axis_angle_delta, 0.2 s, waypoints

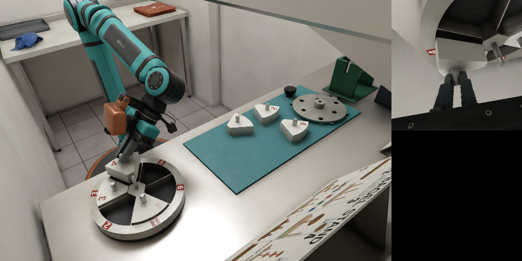R 428 -171 104, -5 -72 -69, 100 -7 0, 13. Camera 982 -316 583, -64 46 -61, 63 77 -7

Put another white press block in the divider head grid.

position: 0.2 0.0 -1.1; rotation: 0.25 0.06 0.97 1.0; gripper: 0.0
